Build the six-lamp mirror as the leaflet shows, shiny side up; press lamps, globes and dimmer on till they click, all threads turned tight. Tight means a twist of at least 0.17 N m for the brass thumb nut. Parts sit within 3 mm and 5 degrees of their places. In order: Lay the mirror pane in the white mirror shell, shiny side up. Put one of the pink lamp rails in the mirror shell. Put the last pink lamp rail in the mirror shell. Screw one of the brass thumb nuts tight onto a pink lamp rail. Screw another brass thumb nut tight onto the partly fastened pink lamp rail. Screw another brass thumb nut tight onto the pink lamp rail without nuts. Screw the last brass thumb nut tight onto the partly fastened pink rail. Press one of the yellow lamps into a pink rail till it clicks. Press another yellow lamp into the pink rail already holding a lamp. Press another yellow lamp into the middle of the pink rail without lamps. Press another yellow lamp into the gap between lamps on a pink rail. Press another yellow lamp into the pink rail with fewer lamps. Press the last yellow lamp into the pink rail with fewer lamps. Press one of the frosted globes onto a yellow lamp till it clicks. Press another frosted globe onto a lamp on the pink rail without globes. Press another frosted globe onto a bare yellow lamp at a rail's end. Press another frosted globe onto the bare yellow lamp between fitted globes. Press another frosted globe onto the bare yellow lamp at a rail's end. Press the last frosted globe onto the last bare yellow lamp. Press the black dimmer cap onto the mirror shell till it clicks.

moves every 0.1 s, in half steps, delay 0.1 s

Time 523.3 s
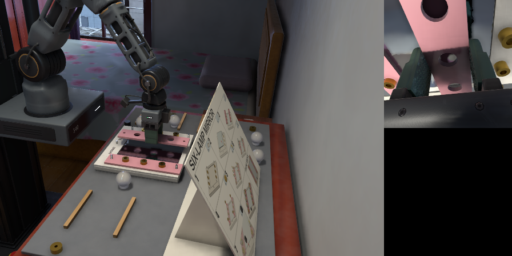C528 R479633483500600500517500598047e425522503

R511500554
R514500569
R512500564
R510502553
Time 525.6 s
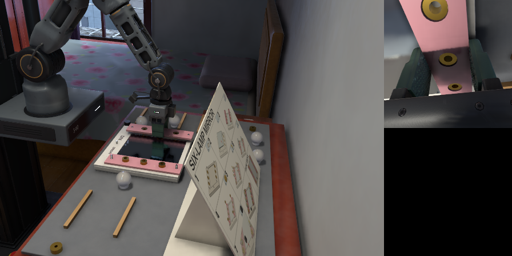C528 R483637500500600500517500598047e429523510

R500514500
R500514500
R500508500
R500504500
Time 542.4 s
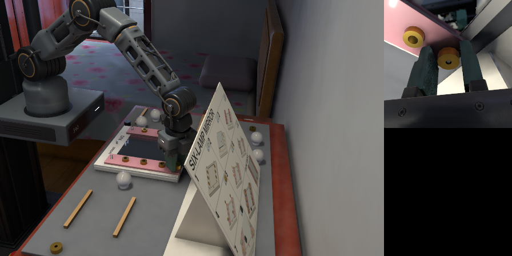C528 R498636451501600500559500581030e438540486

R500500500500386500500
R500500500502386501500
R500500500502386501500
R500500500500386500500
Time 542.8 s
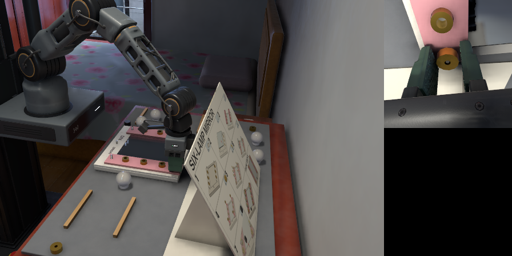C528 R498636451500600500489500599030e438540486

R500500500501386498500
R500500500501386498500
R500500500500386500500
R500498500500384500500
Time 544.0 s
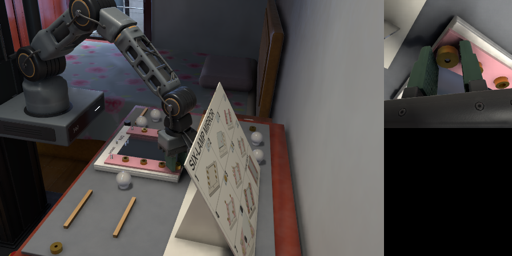C528 R499636451500600500419500442024e438540486

hold
hold
hold
R500500500500546500500
R500500500500594500500
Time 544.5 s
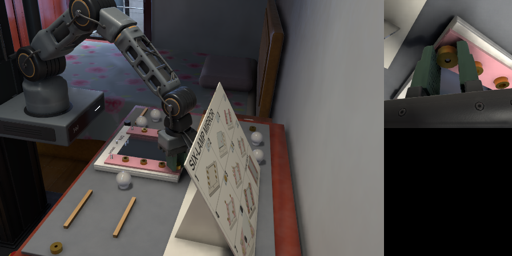C528 R499636451500600500408500461024e438540486

R498500499499614502500
R498500499499614502500
R498500499499614502500
R498500499499614502500
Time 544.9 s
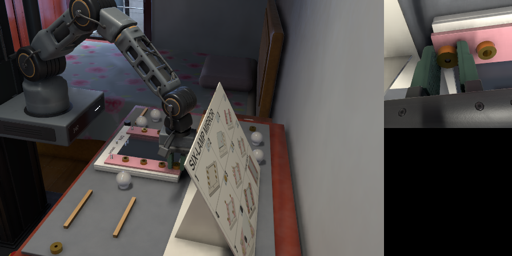C528 R499636451501600500406500533024e438540486

R498500499499614502500
R496500500499614502500
R496500500499614502500
R496500500499614502500
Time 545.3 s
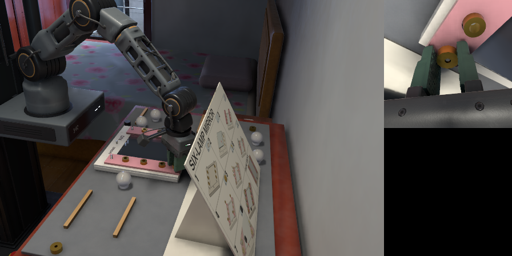C528 R499636451501600500461500592024e438540486

R496500500499614502500
R494500501501614503500
R494500501501614503500
R494500501501614503500
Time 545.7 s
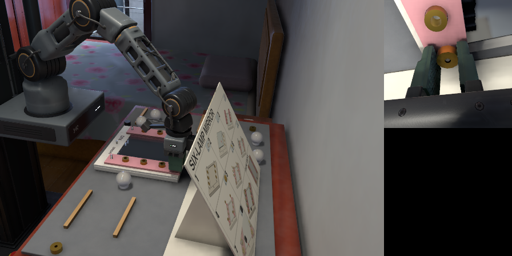C528 R499636451501600500543500590024e438540486

R496500502501614503500
R496500502501614503500
R496500502499614502500
R496500502499614502500
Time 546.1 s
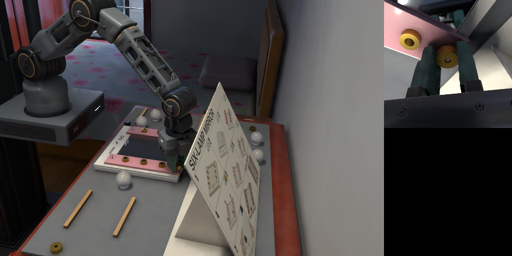C528 R499636450501600500596499529024e438540486

R496500502501614503500
R498500503501608503510
R498500503501568503506
R498500503500526500500
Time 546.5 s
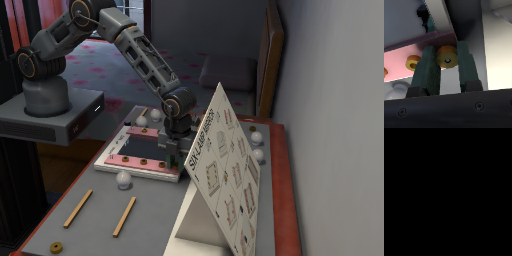C528 R499636451500600500591500459026e438540486

hold
hold
hold
hold
hold
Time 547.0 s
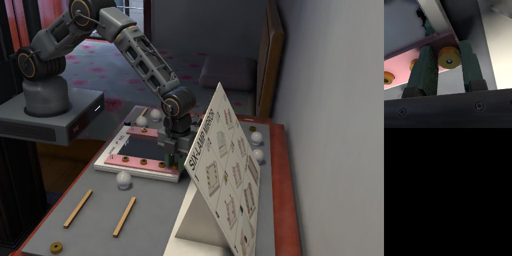C528 R498636451501600500591499459030e438540486

R500500500502454501500
R500500500502408501500
R500500500500386500500
R500500500500386500500
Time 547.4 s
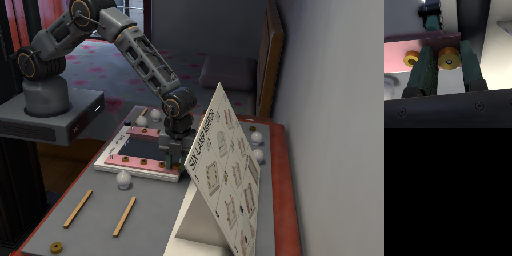C528 R498637451500600500598500521030e438540486

R500500500500386500500
R500500500501386498500
R500498500501384498500
R500498500500386500500
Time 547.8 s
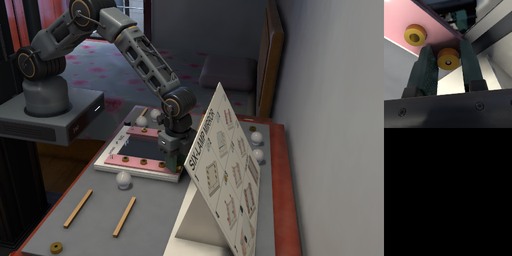C528 R498636451501600500550500587030e438540486

R500500500500386500500
R500502500502386501500
R500500500502386501500
R500500500500386500500
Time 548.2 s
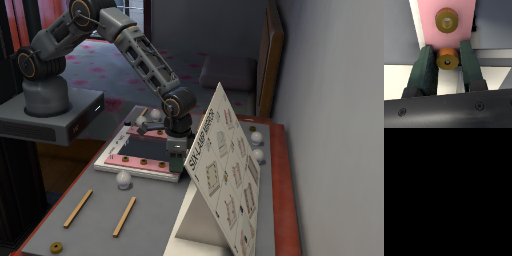C528 R498637451500600500479500598030e438540486

R500500500501386498500
R500500500501386498500
R500500500500386500500
R500498500500384500500
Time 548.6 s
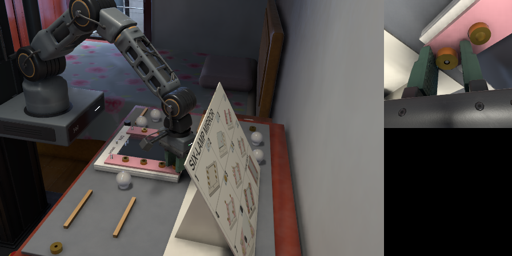C528 R498637451500600500413500550030e438540486

R500500500500386500500
R500500500501386498500
R500500500501386498500
R500500500500394500485
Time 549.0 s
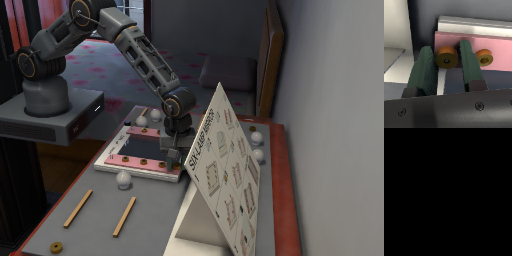C528 R499636451500600500405500469030e438540486

R500500500500432500500
hold
R500500500500496500500
hold
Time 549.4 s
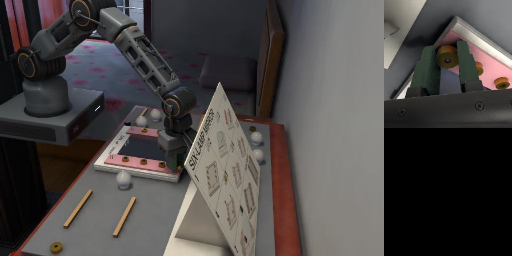C528 R499637451500600500419500442024e438540486

hold
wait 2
R500500500500546500500
R500500500500594500500
R498500499499614502500
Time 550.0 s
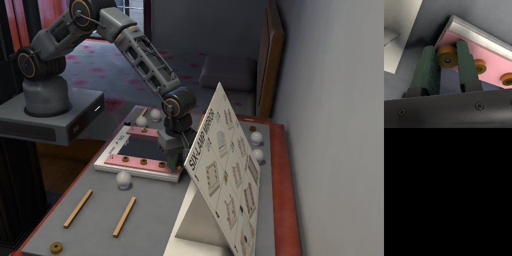C528 R499637451500600500404500471024e438540486

R498500499499614502500
R498500499499614502500
R498500499499614502500
R498500499499614502500
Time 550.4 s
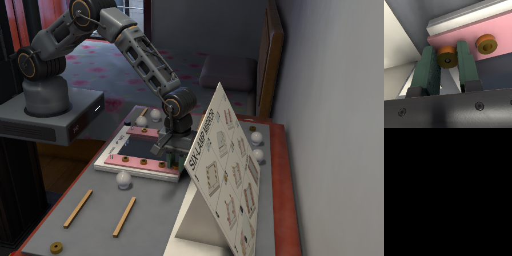C528 R499637451501600500414501552024e438540486

R497500498499614502500
R496500500499614502500
R496500500499614502500
R496500500499614502500
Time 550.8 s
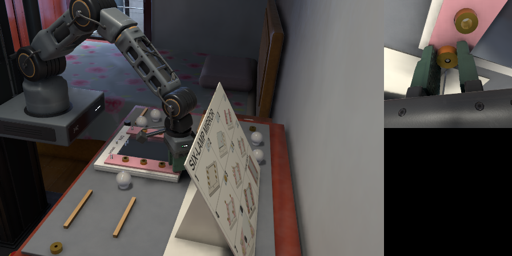C528 R499637451501600500491500600024e438540486

R494500501501614503500
R494500501501616503500
R494500501501614503500
R496500502501614503500
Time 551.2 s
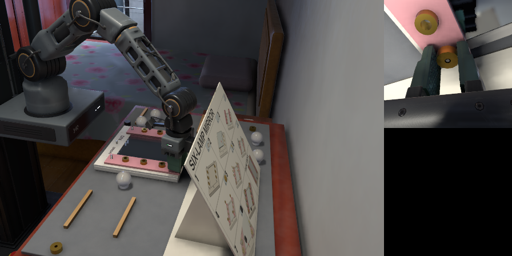C528 R499637451501600500561500580024e438540486

R496500502501614503500
R496500502499614502500
R496500502499614502500
R498500503501614503500
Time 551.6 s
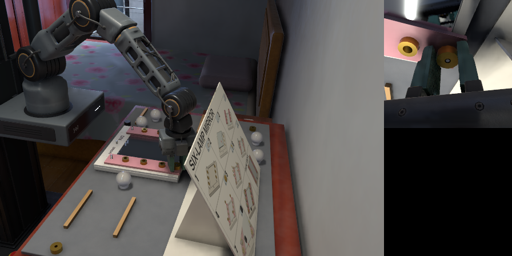C528 R499637450501600500600499508024e438540486

R498500503501606503510
R498500503502568501506
R498500503500526500500
hold
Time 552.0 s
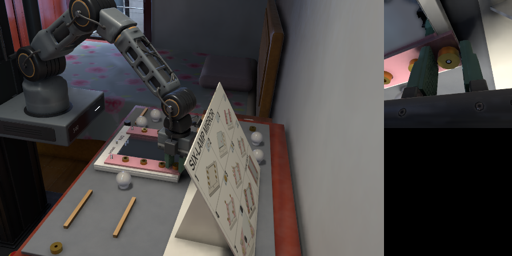C528 R498637451501600500591499458034e438540486

hold
hold
hold
hold
R500500500502454501500
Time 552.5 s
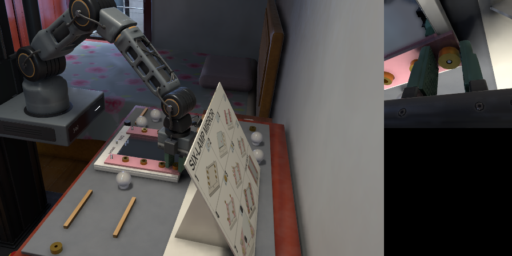C528 R498637451500600500592500462030e438540486

R500500500502406501500
R500500500500386500500
R500498500500386500500
R500498500500386500500
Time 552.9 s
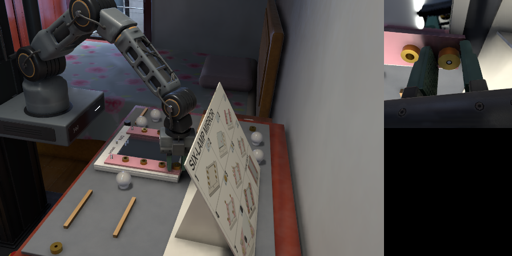C528 R498637451500600500595500531030e438540486

R500500500501386498500
R500500500501386498500
R500500500500386500500
R500500500500386500500
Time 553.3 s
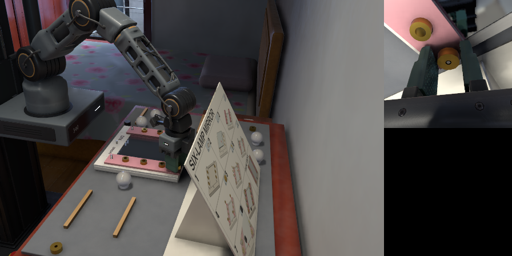C528 R498637451500600500540500591030e438540486

R500500500502386501500
R500500500502386501500
R500500500500386500500
R500500500501386498500
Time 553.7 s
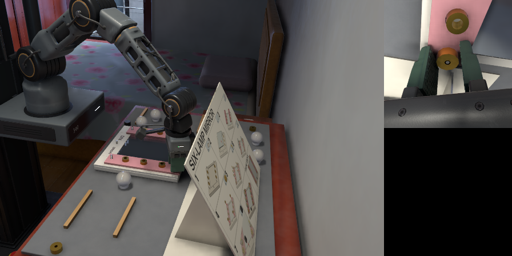C528 R498637451500600500459500591030e438540486

R500500500501386498500
R500500500500386500500
R500500500500386500500
R500500500500386500500
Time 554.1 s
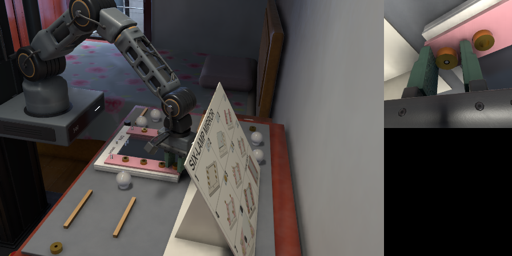C528 R498637451500600500402500521030e438540486

R500500500500386500500
R500498500501386498500
R500498500501394498485
R500500500500432500500
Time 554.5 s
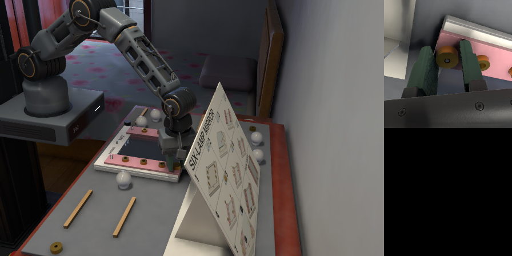C528 R498636451501600500412500452030e438540486

R500502500500474500500
hold
R500500500500500500500
hold
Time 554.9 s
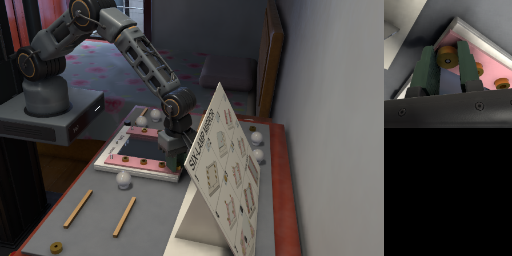C528 R499637451501600500419500442024e438540486

hold
hold
R500500500499546502500
R500500500499594502500
R500500500499612502500
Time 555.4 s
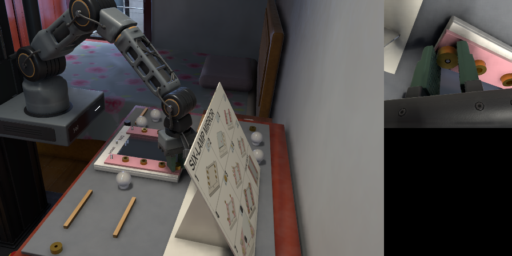C528 R499637451501600500402501481024e438540486

R498500499499614502500
R498500499499614502500
R498500499499614502500
R498500499499614502500
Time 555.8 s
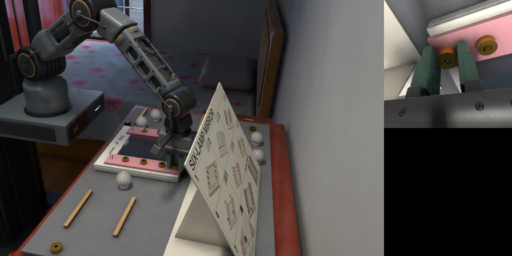C528 R499637451501600500414501551024e438540486

R497500501499614502500
R497500501500616500500
R497500501500614500500
R497500501499614502500
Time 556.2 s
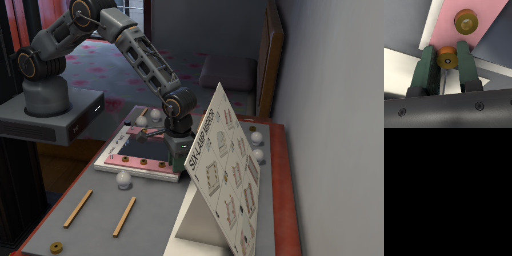C528 R499637451501600500491500600024e438540486

R497500501501614503500
R496500502499614502500
R496500502500614500500
R496500502500614500500
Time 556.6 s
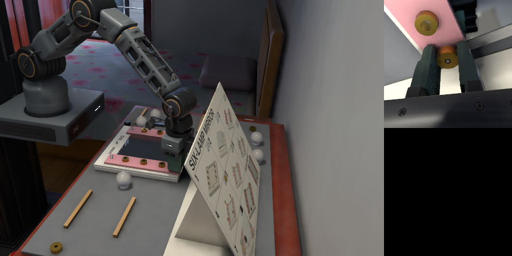C528 R499637451501600500560500580024e438540486

R496500502502614501500
R496500502502614501500
R496500502499614502500
R498500503499614502500
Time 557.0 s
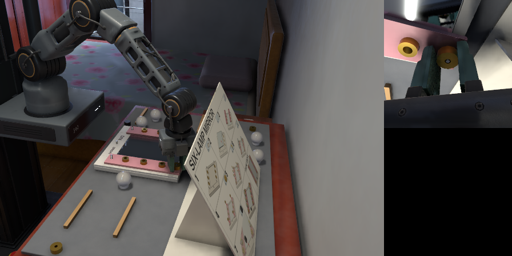C528 R499637450500600499600500498024e438540486

R498500503502606501510
R498500503502568501506
hold
R498498503500504500500
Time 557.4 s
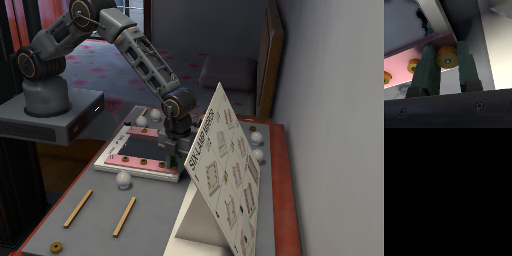C528 R499637451500600500591500459024e438540486

hold
hold
hold
hold
R500500500500454500500
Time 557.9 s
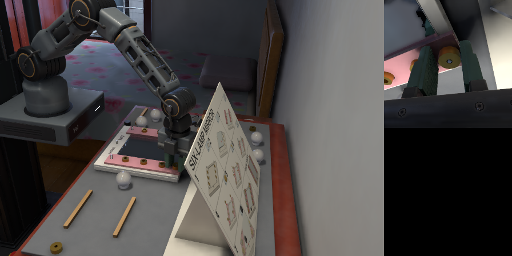C528 R498637451501600500591499459030e438540486

R500500500500406500500
R500500500502386501500
R500500500502386501500
R501500498500386500500
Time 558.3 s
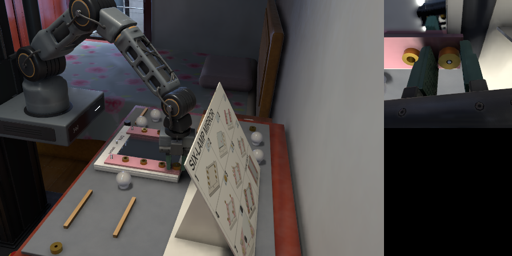C528 R498637451500600500595500531030e438540486

R500500500500386500500
R500500500500386500500
R500500500501386498500
R500500500501386498500
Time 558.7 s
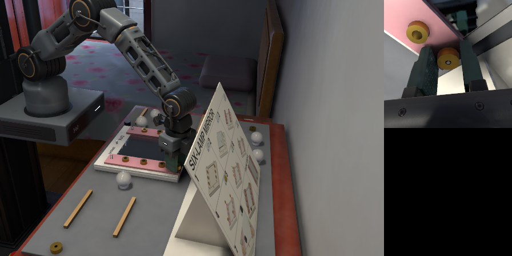C528 R499637451500600500550500587030e438540486

R500500500500386500500
R500500500500386500500
R500500500502386501500
R500500500502386501500
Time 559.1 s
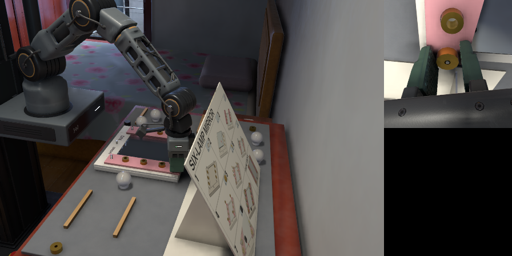C528 R498637451500600500469500595030e438540486

R500500500500386500500
R500500500501386498500
R500500500501386498500
R500500500500386500500
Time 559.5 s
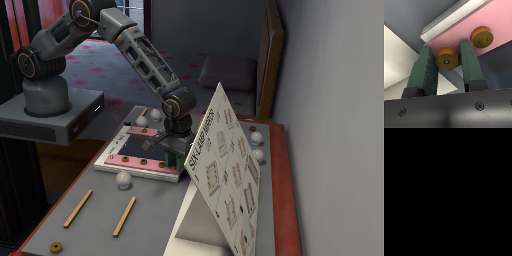C528 R498637451500600500405500530030e438540486

R500498500500386500500
R500498500500386500500
R500500500501394498485
R500500500501432498500
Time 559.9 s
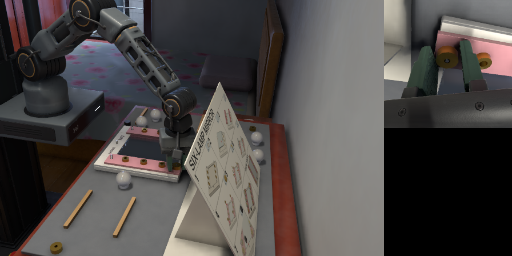C528 R498637451500600500409500460030e438540486

R500500500500474500500
hold
hold
hold
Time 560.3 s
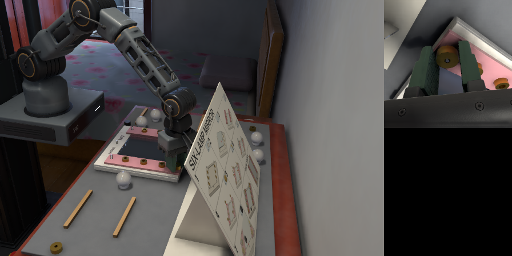C528 R499637451500600500419500442024e438540486

hold
hold
R500500500500546500500
R500500500500590500500
R500500500500610500500
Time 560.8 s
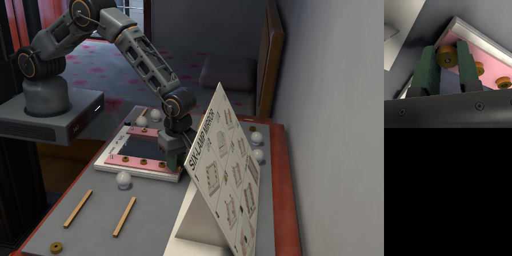C528 R499637451500600500408500461024e438540486

R498500499499610502500
R498500499499612502500
R498500499499612502500
R498500499499612502500
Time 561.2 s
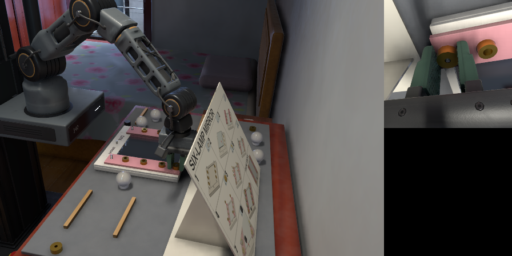C528 R499637451500600500408500540024e438540486

R497500501499610502500
R497500501499610502500
R496500500499612502500
R496500500499612502500
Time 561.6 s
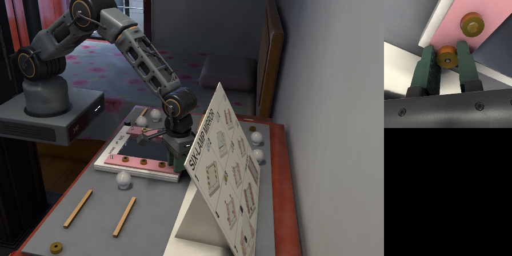C528 R499637451500600500476500597024e438540486

R496500500499612502500
R494500501499612502500
R496500502499612502500
R496500502499610502500
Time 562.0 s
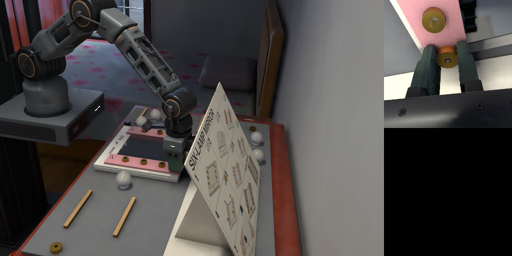C528 R499637451501600500546500589024e438540486

R496500502499610502500
R496500502501612503500
R496500502501612503500
R496500502499612502500
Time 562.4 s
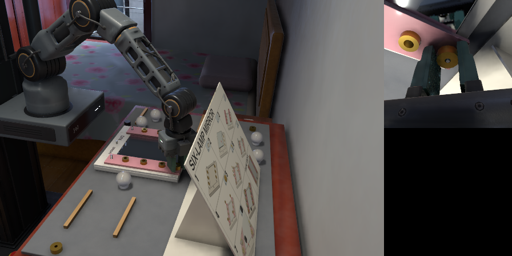C528 R499637450501600500598499517024e438540486

R498500503499604502500
R498500503502566501500
R498500503502524501500
hold
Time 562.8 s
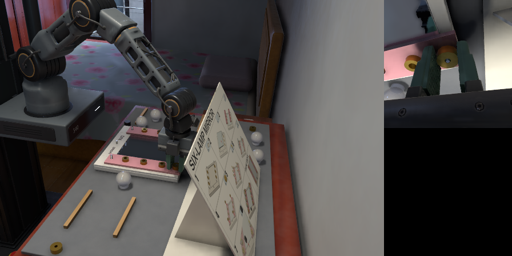C528 R499637450501600500595499469024e438540486

hold
R498500503500502500510
R498500503500502500506
hold
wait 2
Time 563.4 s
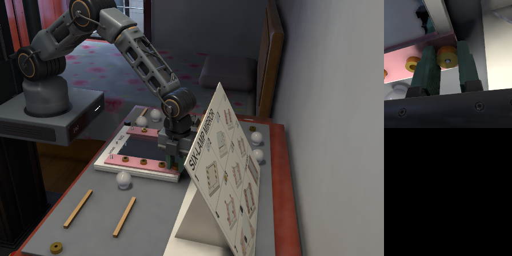C528 R499637451501600500595499469027e438540486

hold
hold
hold
R500488500
R498476496500496500508
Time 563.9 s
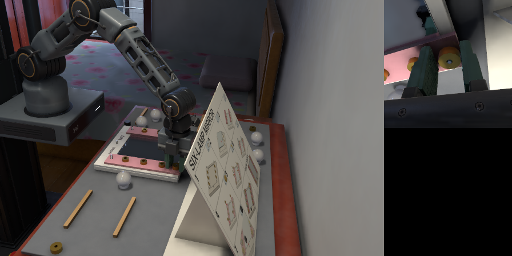C528 R498636451501600500595500468030e438539487

R477474472500480500500
R454482446502462501500
R434490424502448501500
R424496413500440500500
